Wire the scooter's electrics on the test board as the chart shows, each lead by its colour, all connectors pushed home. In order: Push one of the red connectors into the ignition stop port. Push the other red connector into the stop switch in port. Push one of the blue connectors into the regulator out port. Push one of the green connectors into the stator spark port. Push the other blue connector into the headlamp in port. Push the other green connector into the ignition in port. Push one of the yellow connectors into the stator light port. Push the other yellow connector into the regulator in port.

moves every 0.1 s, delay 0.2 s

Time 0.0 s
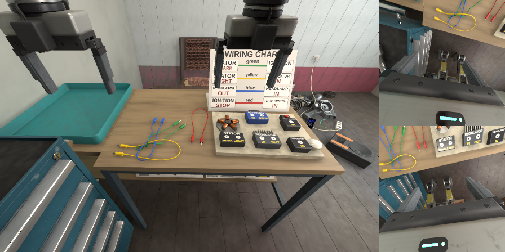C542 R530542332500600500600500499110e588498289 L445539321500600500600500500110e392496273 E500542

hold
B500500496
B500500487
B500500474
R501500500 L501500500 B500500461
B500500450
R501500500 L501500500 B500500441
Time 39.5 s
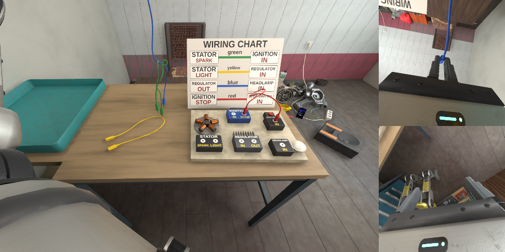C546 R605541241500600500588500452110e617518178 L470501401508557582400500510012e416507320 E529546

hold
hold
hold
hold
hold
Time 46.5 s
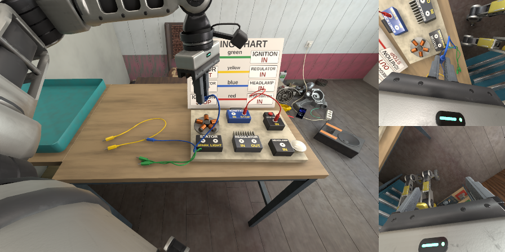C546 R605541241500600500588500452110e617518178 L510563335515598491448500415012e430514329 E529546

L528522499497476488500
L529522499498475488500
L529521500499475488500
L529520500500476488500
L529519500501476488500
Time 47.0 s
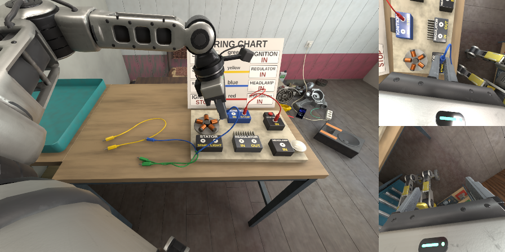C546 R605541241500600500588500452110e617518178 L526576334539592497492500400012e432520331 E529546

L531517501503475488500
L533513501504475488500
L534510500505476488500
L534509501506476489500e538517504
Re500500499 L532512502506476489500e542521501
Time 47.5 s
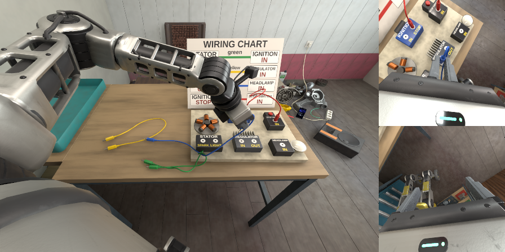C546 R605541241500600500588500452110e617518178 L543585334554581522538500407012e442526333 E529546

L527517502507477490500
L515522502506482493500
L505522502504488495500
L500516502502494498500
L499507501
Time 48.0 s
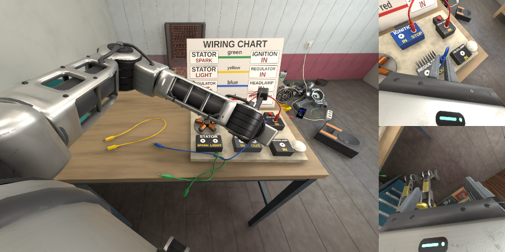C546 R605541241500600500588500452110e617518178 L556594335553568551570500428012e461539333 E529546

L500502500
hold
hold
hold
hold
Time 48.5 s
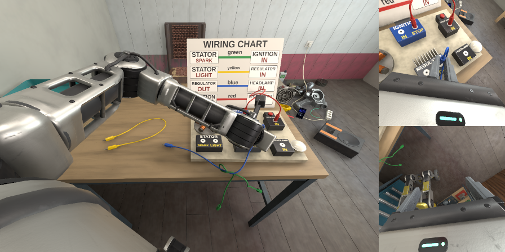C546 R605541241500600500588500452110e617518178 L556597335551567554572500431012e463543332 E529546

hold
hold
hold
hold
hold
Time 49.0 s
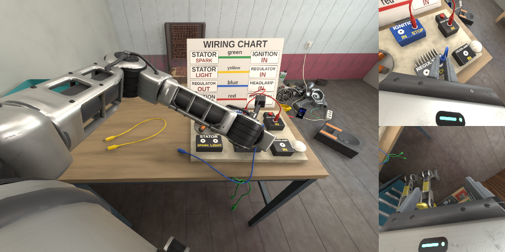C546 R605541241500600500588500452110e617518178 L556597335551567553572500431012e463543332 E529546

hold
hold
hold
hold
hold
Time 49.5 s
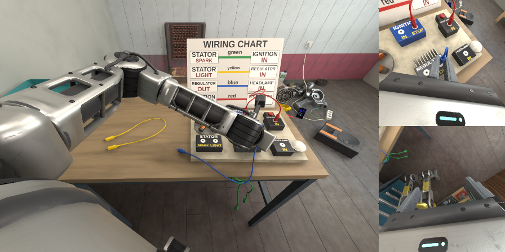C546 R605541241500600500588500452110e617518178 L556597335551567553572500431012e463543332 E529546

hold
hold
hold
hold
hold
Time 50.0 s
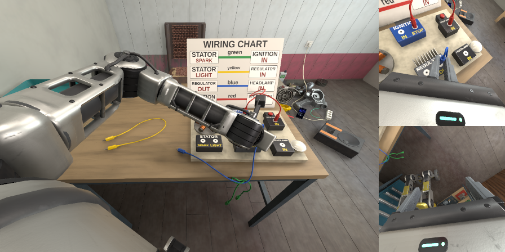C546 R605541241500600500588500452110e617518178 L556597335551567554572500431012e463543332 E529546

hold
hold
hold
hold
hold
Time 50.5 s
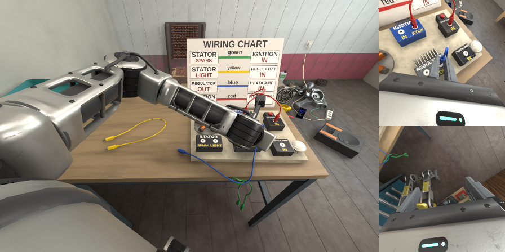C546 R605541241500600500588500452110e617518178 L556597335551567553572500431012e463543332 E529546

hold
hold
hold
hold
hold
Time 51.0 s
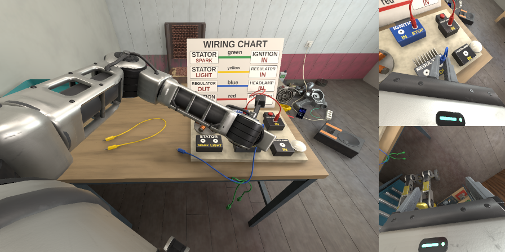C546 R605541241500600500588500452110e617518178 L556597335551567553572500431012e463543332 E529546

hold
hold
hold
hold
hold
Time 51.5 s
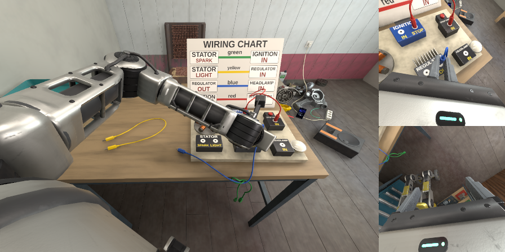C546 R605541241500600500588500452110e617518178 L556597335551567553572500431012e463543332 E529546

hold
hold
hold
hold
hold
